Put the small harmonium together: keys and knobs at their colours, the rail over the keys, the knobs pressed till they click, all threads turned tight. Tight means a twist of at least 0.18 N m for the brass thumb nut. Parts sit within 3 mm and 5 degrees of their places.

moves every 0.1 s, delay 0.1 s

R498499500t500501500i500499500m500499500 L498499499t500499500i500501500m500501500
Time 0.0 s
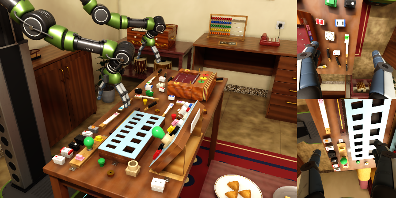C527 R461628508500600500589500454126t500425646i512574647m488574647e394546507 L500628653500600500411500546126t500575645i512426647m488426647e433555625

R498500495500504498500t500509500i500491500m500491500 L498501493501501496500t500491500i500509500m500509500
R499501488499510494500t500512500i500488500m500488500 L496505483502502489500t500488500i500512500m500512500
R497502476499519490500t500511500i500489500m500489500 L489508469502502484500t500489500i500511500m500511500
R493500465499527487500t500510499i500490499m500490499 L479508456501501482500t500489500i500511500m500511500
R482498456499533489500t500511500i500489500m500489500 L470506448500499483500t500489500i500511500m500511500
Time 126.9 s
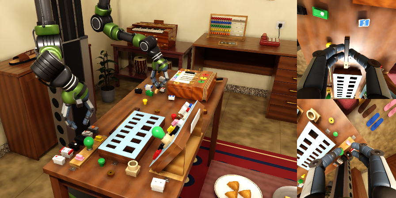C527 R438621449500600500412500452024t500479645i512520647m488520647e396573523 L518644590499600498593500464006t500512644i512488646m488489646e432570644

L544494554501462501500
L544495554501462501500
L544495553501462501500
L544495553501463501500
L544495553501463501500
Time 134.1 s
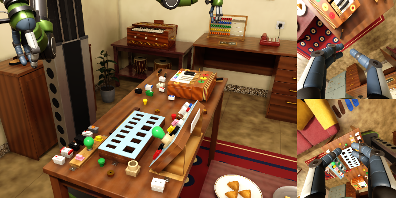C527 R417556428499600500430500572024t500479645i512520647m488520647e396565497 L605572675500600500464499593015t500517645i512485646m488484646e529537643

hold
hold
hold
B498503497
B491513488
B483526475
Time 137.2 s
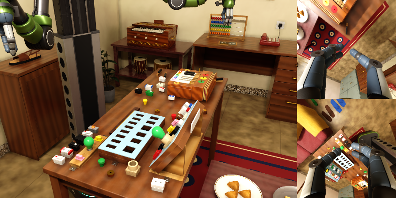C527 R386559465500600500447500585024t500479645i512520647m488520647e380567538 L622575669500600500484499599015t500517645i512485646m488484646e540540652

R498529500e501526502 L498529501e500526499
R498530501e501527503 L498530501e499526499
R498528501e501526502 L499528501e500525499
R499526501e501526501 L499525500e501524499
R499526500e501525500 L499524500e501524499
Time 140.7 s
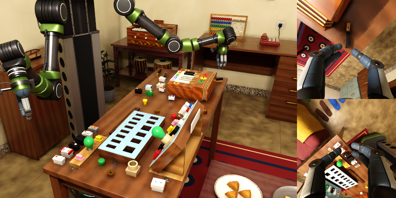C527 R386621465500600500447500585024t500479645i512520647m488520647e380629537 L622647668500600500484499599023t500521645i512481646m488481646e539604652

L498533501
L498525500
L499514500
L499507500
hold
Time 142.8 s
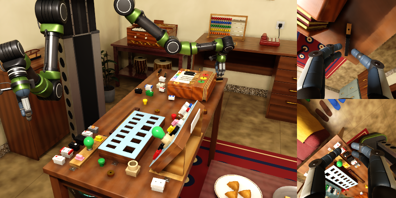C527 R386621465500600500447500585024t500479645i512520647m488520647e380629537 L621660669500600500484500599023t500521645i512481646m488480646e538606653

L500518502501500500500
L500523502
L500520501
L499512501
hold
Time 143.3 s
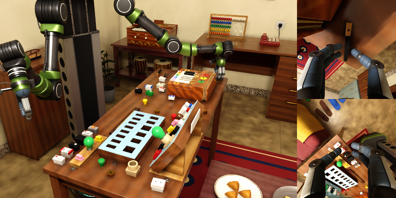C527 R386621465500600500447500585024t500479645i512520647m488520647e380629537 L621667669500600501484499599023t500521645i512481646m488480646e538605653

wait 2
L499499500
hold
Lt500496500i500504500m500505500
hold
Lt500496500
Lt500496500i500504500m500505500
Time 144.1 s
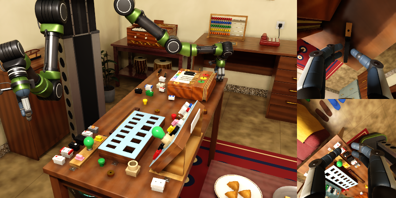C527 R386621465500600500447500585024t500479645i512520647m488520647e380629537 L621668669500600501484499599018t500518645i512483646m488483647e538605653

Lt500496500i500504500m500505500
Lt500496500m500505500
Lt500495500i500504500m500505500
Lt500501500i500504500m500501500
Lt500497499i500501500m500503499
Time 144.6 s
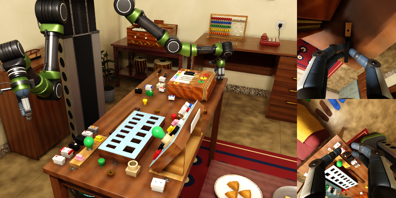C527 R386621465500600500447500585024t500479645i512520647m488520647e380629537 L621668669500600501484499599009t500514646i512487646m488488647e538605653

Lt500493497i500504498m500506497
Lt500488495i500506497m500508496
hold
Li500507497m500508497
Li500508497m500509497
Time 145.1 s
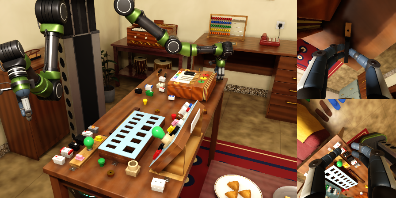C527 R386621465500600500447500585024t500479645i512520647m488520647e380629537 L621668669500600501484499599007t500512645i512488646m488489646e538605653

hold
hold
L502489500500501498500
L506478500500502496500
L509463499500498494500
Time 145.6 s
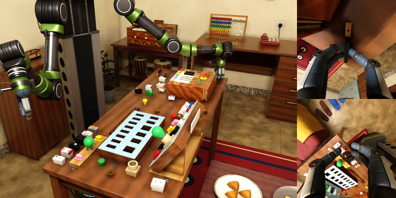C527 R386621465500600500447500585024t500479645i512520647m488520647e380629537 L622667669500600501484499599006t500512645i512488646m488489647e538605653

L509454498499491492500
L507456496498478490500
L506466494496468487500
L513477493493463482500
L520486492491463478500
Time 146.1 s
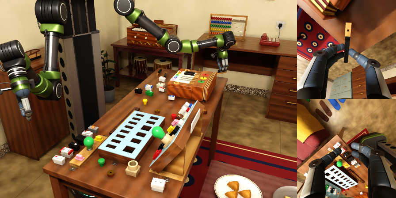C527 R386621465500600500447500585024t500479645i512520647m488520647e380629537 L626651668513599500464505593006t500512645i512488646m488489647e539604652

L524489492488464476500
L523490492486465476500
L520489492483465478500
L516489492481464480500
L512489491479464483500
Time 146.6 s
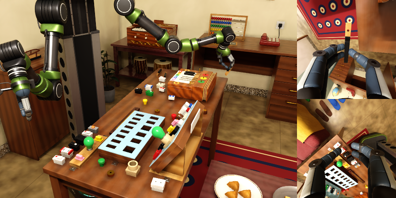C527 R386621465500600500447500585024t500479645i512520647m488520647e380629537 L636646664546589499428538559006t500512645i512488646m488489647e538605654

L507489490478464485500
L502489489477464489500
L498490489475464492500
L494490488474464495500
L489491487473465498500
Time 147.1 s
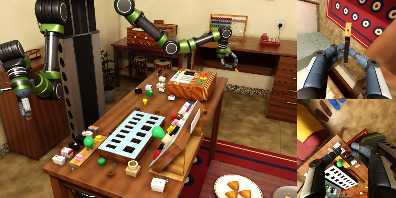C527 R386621465500600500447500585024t500479645i512520647m488520647e380629537 L640641659563577503423563499006t500512645i512488646m488489647e535609655

L484491485472465501500
L478491483471465505500
L472491481470466509500
L466490480470466512500
L458490480471467515500
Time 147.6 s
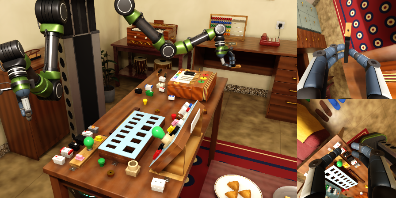C527 R386621465500600500447500585024t500479645i512520647m488520647e380629537 L633638652559580503439547436006t500512645i512488646m488489647e530614657

L450489481472467518500
L443489483475468521500
L439489486479468522500
L437489489483467521500
L436489491486465519500
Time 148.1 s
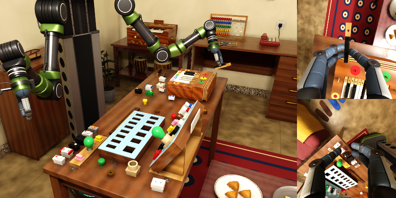C527 R386621465500600500447500585024t500479645i512520647m488520647e380629537 L611633644537593493474503403006t500512645i512488646m488489647e520622658

L438490493489462517500
L440491494492460516500
L442493494495458515500
L444494494498457514500
L448496494500458513500
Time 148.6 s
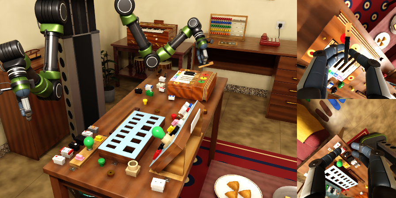C527 R386621465500600500447500585024t500479645i512520647m488520647e380629537 L584630641516598493532488406006t500512645i512488646m488489647e503631656

L453497494501461512500
L462498495501468510500
L471498497501475507500
L483499499501485504500
hold
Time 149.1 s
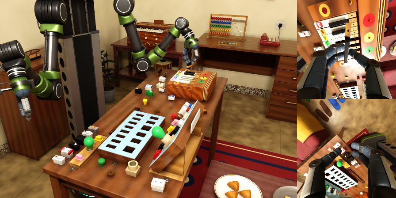C527 R386621465500600500447500585024t500479645i512520647m488520647e380629537 L565628638502600499577498437006t500512645i512488646m488489647e491636652

hold
L499500500500500501500
hold
hold
R499499501 L500498501t500491497
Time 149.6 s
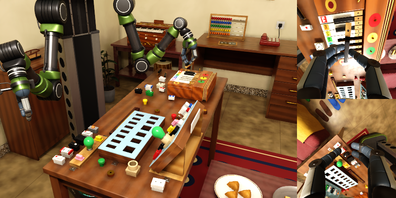C527 R386621465500600500447500585024t500479645i512520647m488520647e380629537 L563628638500600499581500442006t500512645i512488646m488489647e490636652

R499495501e500496500 L500495501e501496500
R499490501e500491500 L500490501e501491500
R500484501e500485500 L500484501e500485500
R500479501e500479500 L499479501e500479500
R500474501e500475499 L499474501e501475500
